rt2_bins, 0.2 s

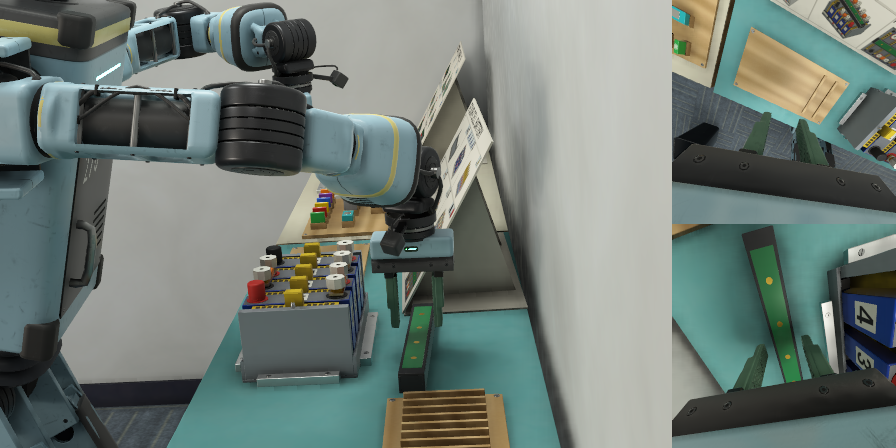R 528 -91 55, -1 0 -100, -99 14 1, 48. L 371 334 204, 0 0 -100, 13 -99 0, 36. Base. Camera 440 -1474 572, -1 97 -26, 100 -1 -9

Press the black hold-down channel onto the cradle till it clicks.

0 128 128 127 128 128 128 143 128 128 128 128 128 128 171 128 128 128
